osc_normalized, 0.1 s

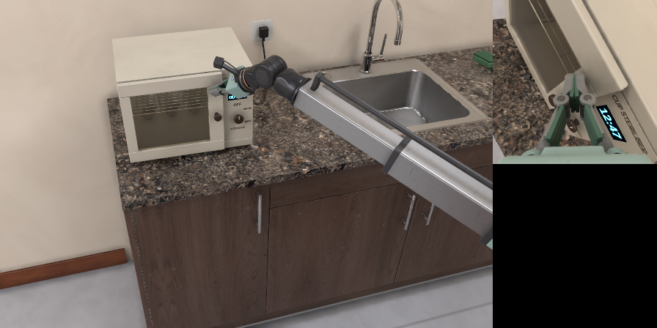R 951 666 252, 68 49 -54, 73 -48 48, 0. Base. Camera -340 959 1007, 76 -23 -61, -29 -96 0

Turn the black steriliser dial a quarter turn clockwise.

[-0.065, 0.001, -0.019, -0.008, 0.003, 0.015, 1.00, 0.000, 0.000, 0.000]
